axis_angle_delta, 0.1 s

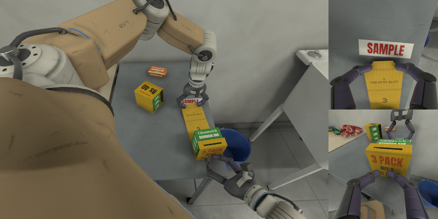R 319 133 843, 9 91 -41, 97 -17 -15, 14, tips 0 -16 146, 0 15 146. L 446 368 809, 2 3 -100, 89 -46 0, 48, tips 0 33 132, 0 -31 131. Base. Head 53 51. Camera 66 63 1377, 37 50 -78, 80 -60 0

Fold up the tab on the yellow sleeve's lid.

right position: -0.1 0.0 0.0; gripper: 1.4; thumb: 0.0 0.0 0.0; index: 0.0 0.1 0.0
left position: -0.3 -0.5 2.8; rotation: 0.90 -0.44 0.00 5.5; gripper: 3.3; thumb: 0.0 -0.8 -0.2; index: 0.0 1.3 -0.4
base: 0.0 0.0 0.0
